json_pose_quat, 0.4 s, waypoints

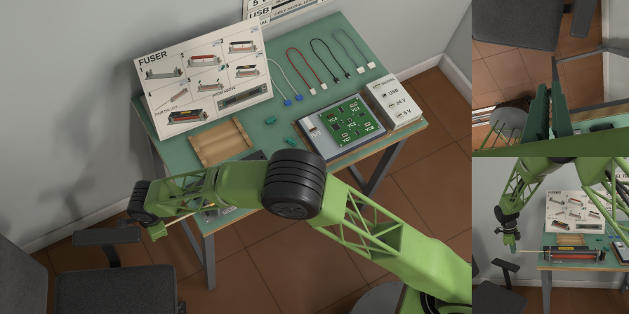R 926 183 40, 1 0 -100, 79 -61 0, 6. Camera 499 623 1680, 17 -42 -89, -91 -41 2
{"arm": {"position": [0.926, 0.183, 0.040], "rotation": [0.000, -0.897, -0.443, -0.005], "gripper": 0.006}}

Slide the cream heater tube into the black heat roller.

{"arm": {"position": [0.872, 0.114, 0.042], "rotation": [0.000, -0.897, -0.443, -0.002], "gripper": 0.000}}
